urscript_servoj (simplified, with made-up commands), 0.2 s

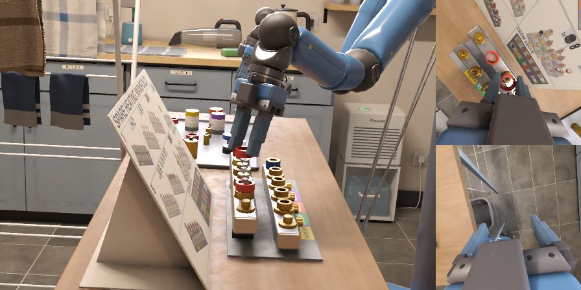R joints 17 12 119 6 -111 -13, 518 -323 953, 34 0 -94, 0 -100 0, 94. L joints 49 49 66 1 -94 -3, 529 722 1005, 23 25 -94, 72 -70 -1, 35. Torso joints 667. Base. Camera 576 1924 1338, 0 -96 -27, -100 -2 5
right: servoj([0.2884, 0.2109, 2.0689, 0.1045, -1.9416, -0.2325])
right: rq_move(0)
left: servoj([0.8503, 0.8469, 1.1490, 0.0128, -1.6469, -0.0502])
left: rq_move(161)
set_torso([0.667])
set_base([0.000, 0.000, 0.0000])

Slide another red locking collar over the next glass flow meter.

left: servoj([0.8500, 0.8398, 1.1369, 0.0127, -1.6278, -0.0503])
left: rq_move(251)
set_base([0.000, 0.000, -0.0003])
